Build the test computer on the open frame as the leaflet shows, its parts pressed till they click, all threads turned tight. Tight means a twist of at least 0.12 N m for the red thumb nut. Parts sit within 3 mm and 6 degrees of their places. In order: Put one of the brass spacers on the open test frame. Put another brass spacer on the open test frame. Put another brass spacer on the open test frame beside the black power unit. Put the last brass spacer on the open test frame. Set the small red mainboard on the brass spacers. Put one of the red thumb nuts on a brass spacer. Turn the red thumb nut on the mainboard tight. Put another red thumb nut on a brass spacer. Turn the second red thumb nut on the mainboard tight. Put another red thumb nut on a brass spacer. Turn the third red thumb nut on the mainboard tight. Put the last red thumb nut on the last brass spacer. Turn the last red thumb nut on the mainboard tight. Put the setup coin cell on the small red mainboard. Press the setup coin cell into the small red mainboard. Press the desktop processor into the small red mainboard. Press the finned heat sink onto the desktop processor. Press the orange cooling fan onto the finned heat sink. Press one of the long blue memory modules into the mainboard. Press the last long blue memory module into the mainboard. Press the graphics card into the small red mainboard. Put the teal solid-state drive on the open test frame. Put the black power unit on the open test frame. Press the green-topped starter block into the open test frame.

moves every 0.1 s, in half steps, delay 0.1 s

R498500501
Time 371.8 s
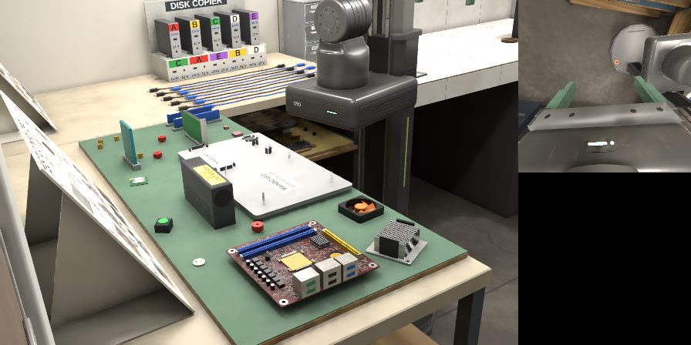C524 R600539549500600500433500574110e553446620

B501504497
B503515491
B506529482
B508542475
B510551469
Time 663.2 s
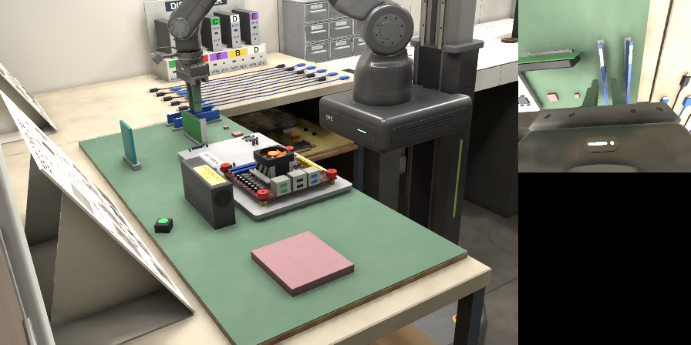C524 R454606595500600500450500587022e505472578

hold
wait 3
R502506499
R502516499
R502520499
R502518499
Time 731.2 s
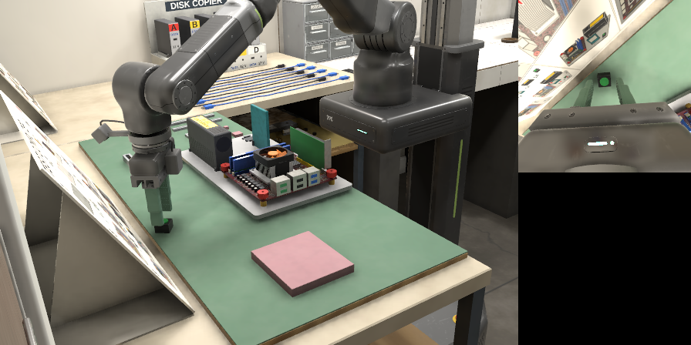C524 R454611454500600500511500599042e515502503

R501514502
R501506502
R501502502
hold
R501498502500500500460
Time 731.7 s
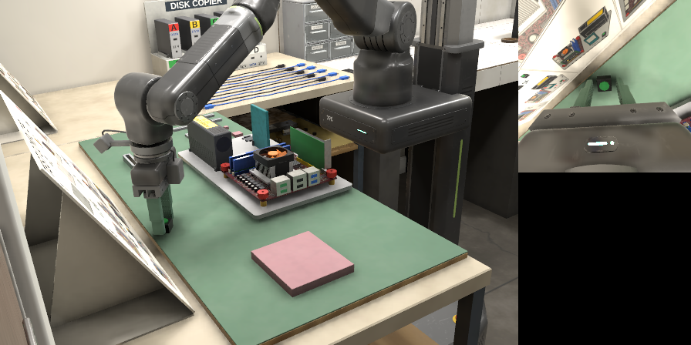C524 R454615454500600500511500599042e514504502

R501498502500500500460
R501498502500500500460
R499498503500500500464
hold
hold
hold
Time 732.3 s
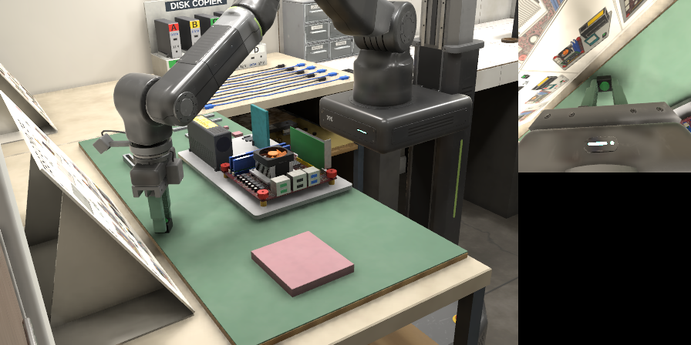C524 R454615454500600500511500599025e514504502

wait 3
R502486503
R503470505
R506450515500502500500
R511434531500504500500
R520432555500510500500
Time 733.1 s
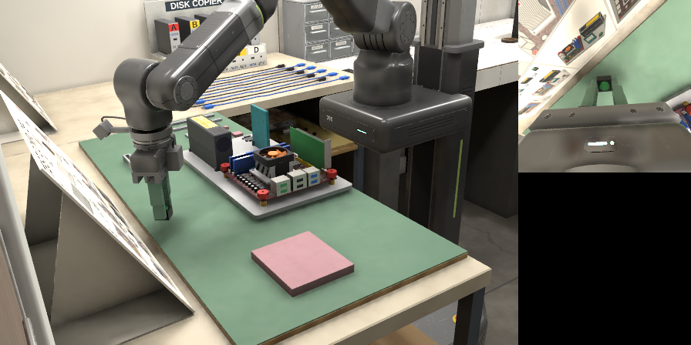C524 R455608456500600500512500599025e515500504

R528438576500516500500
R533452590500520500500
R537464596502524499500
R536470599502526499500
R536472599500528500500
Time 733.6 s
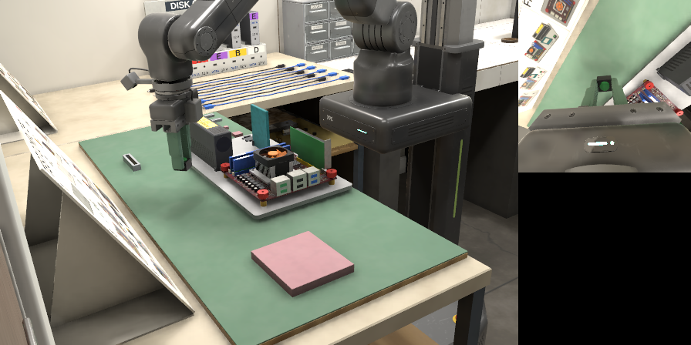C524 R463594478500600500530500595025e522480518

R537472601500530500500
R537472601502530499500
R536472599502532499500
R536474599500532500500
R536472599500532500500
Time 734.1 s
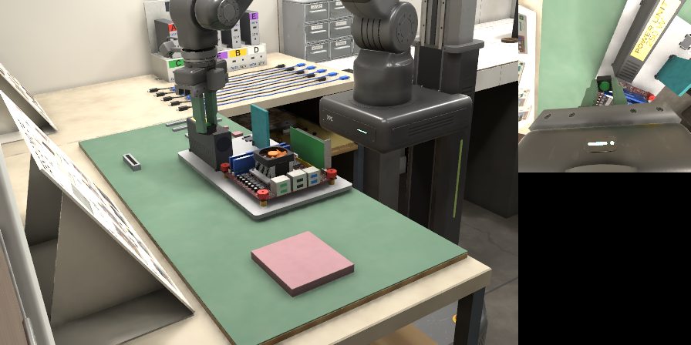C524 R472587505500600500556500583025e530465535

R536472599502530499500
R536472599502530499500
R538474598500528500500
R538476598500526500500
R537484596502526499500
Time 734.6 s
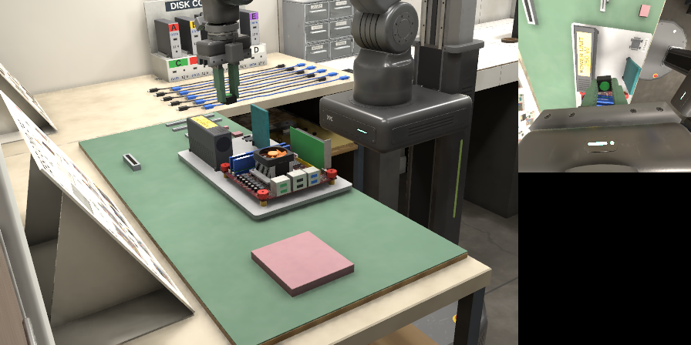C524 R482580532500600500577500564025e541454552

R531504586502522499500
R526526573500516500500
R520554555500510500500
R517578541503508501500
R509588525
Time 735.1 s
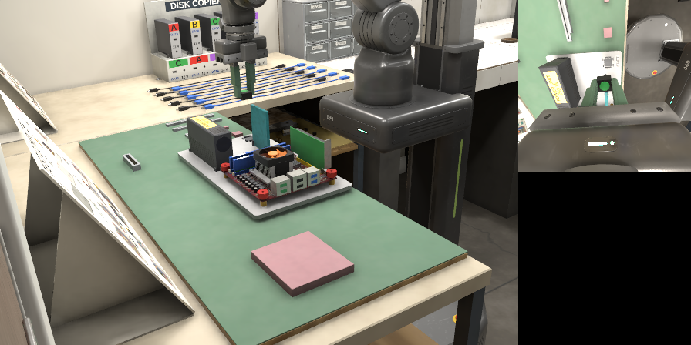C524 R489587552500600500586500551025e543452560

R505586513500502500500
R503572505
R501554502
R503536501
R503522501
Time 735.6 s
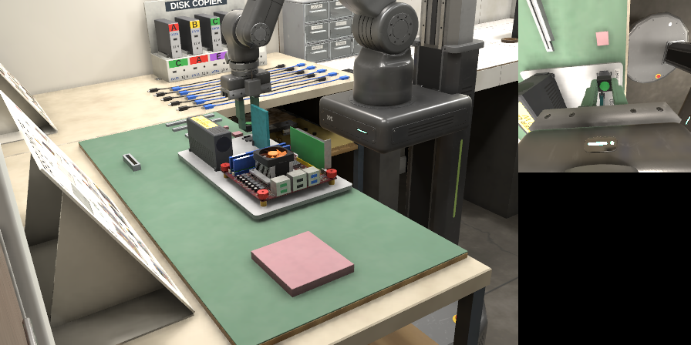C524 R490607554500600500587500550025e525461552

hold
R500502500
hold
hold
R503498501
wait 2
R503498498
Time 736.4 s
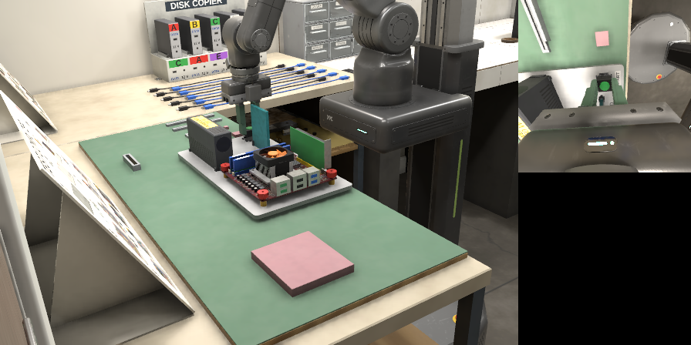C524 R490609554500600500587500550025e522463551

hold
hold
hold
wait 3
R501502502
R500506500
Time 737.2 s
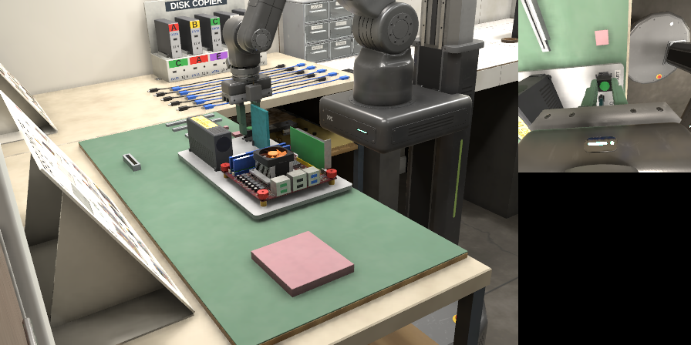C524 R491609554500600500587500550025e522463551

R500510500
R500510500
R501508502
R503506501
hold
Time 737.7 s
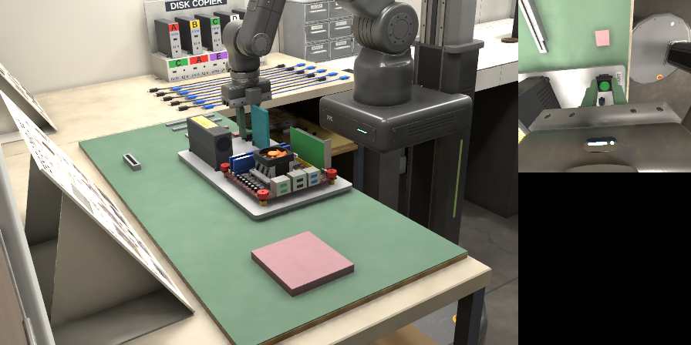C524 R490611554500600500587500550025e520465550

hold
R503508501
R503512501
R503520501
R503526501
R501528502
R501532502
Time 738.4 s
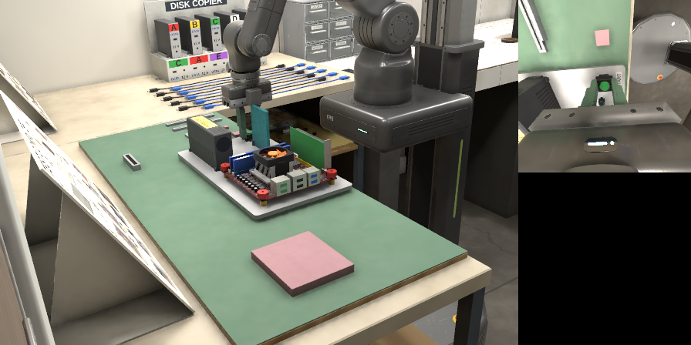C524 R490611554500600500587500550025e519465550

hold
hold
R501518502
R503506501
R503502501
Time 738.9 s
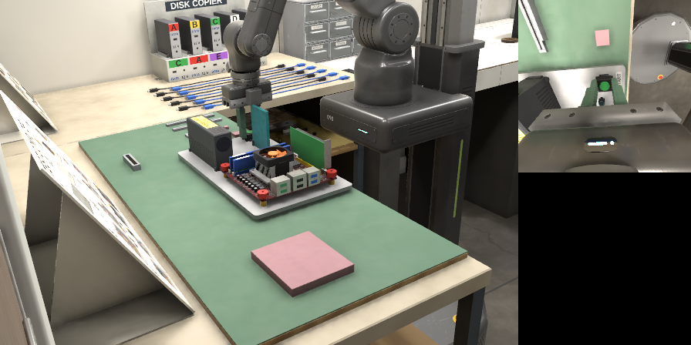C524 R490611554500600500587500550025e519465550

R503500501500500500510
hold
hold
R501498502
hold
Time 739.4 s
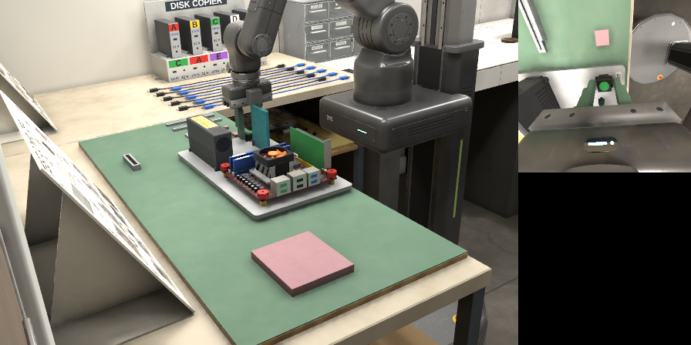C524 R490611554500600500587500550035e520465550

hold
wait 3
R500502500
hold
hold
hold
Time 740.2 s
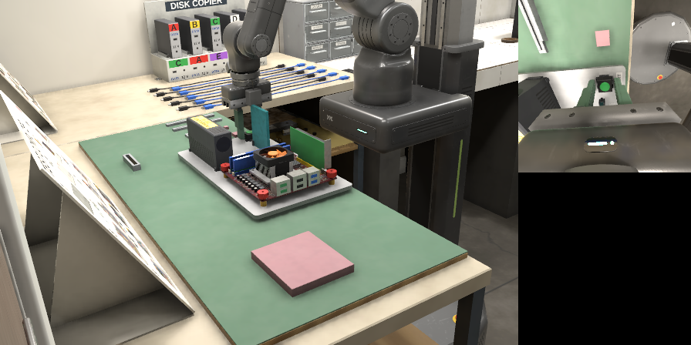C524 R490612554500600500587500550035e519465550

R503488501
R503476501
R506462503
R513450506
R523432512
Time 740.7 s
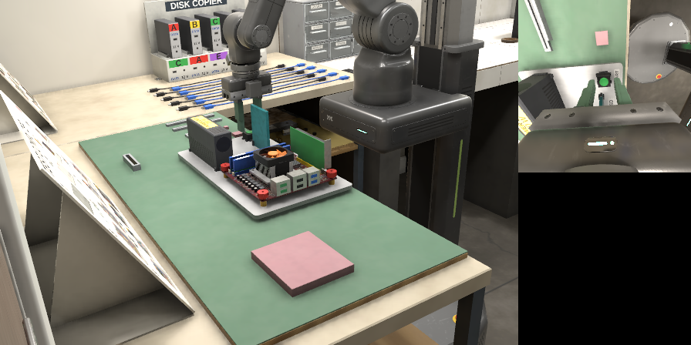C524 R491605554500600500587500550035e524462552

R532418519500500500540
R537410520500500500540
R540410521500500500540
R536416519502500499540
R532426519502500499540
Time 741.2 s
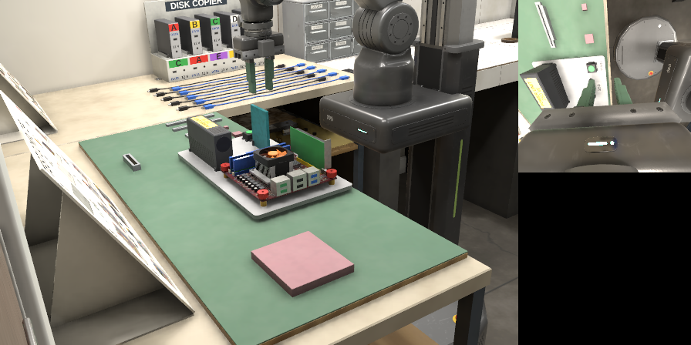C524 R500583559499600500587501550041e550449565

R525442516500500500540
R520458511500500500537
R516478507
hold
R503500501
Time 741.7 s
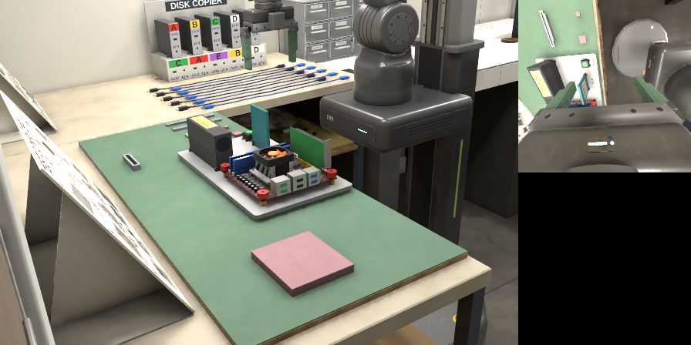C524 R506571563499600500587501550110e569446574

hold
hold
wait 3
R498502501
hold
hold
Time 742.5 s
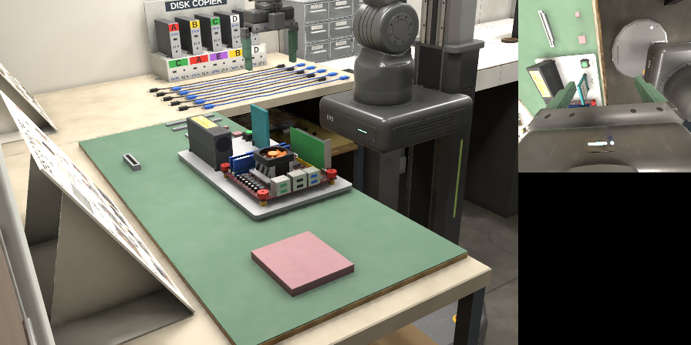C524 R505571563500600500587500550110e569446574

hold
hold
hold
hold
hold
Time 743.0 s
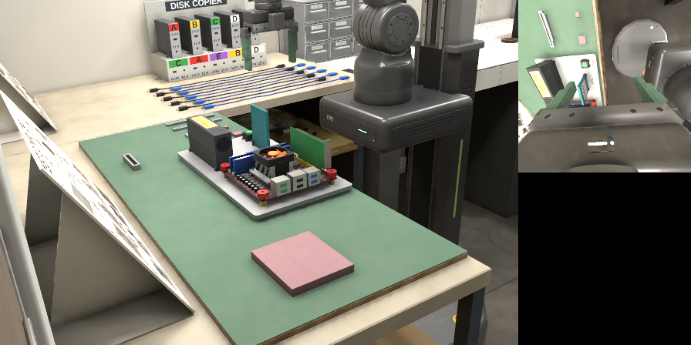C524 R505571563500600500587500550110e569446573

hold
hold
hold
hold
hold
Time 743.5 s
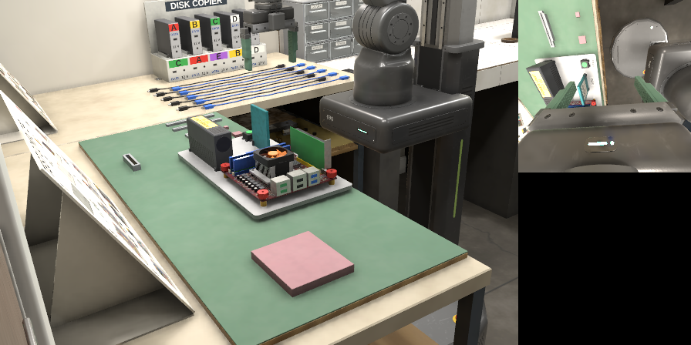C524 R505571563500600500587500550110e569446573

done
